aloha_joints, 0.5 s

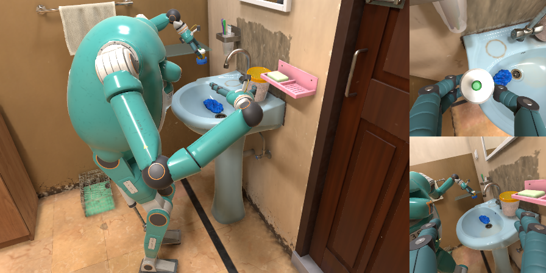R joints 31 42 -4 110 125 -74 41, 387 -102 1023, -13 99 -7, 97 11 -21, 126, tips 0 -75 146, 12 74 147, -12 74 147. L joints -35 51 64 137 79 -80 97, 255 513 964, 54 4 -84, 5 -100 -1, 31, tips 0 24 144, 12 -24 146, -12 -24 146. Torso joints 455. Base. Camera 310 -1084 1434, -3 85 -53, 100 1 -4
[-0.611, 0.897, 1.111, 2.384, 1.379, -1.393, 1.699, 0.25, 0.000, 0.024, 0.144, 0.012, -0.024, 0.146, -0.012, -0.024, 0.146, 0.545, 0.738, -0.070, 1.921, 2.183, -1.292, 0.716, 1.00, 0.000, -0.075, 0.146, 0.012, 0.074, 0.147, -0.012, 0.074, 0.147, 0.455, 0.000, 0.000, 0.000]

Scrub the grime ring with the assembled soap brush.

[-0.506, 1.033, 0.934, 2.383, 1.368, -1.345, 1.699, 0.13, 0.000, -0.004, 0.132, 0.012, -0.001, 0.137, -0.012, -0.002, 0.138, 0.545, 0.738, -0.069, 1.922, 2.183, -1.292, 0.716, 1.00, 0.000, -0.075, 0.146, 0.012, 0.074, 0.147, -0.012, 0.074, 0.147, 0.455, 0.000, 0.000, 0.000]
